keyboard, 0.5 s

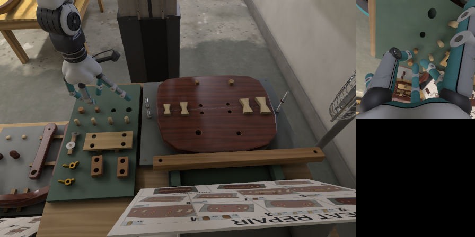R -263 508 483, 0 100 0, -48 1 -88, 22, tips 0 -19 147, 111 -36 131, 11 16 146, -11 16 147, -113 -37 129. Base. Camera 1435, 0 79 61, 100 -1 0

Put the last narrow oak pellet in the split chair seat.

> a5 f20 s2
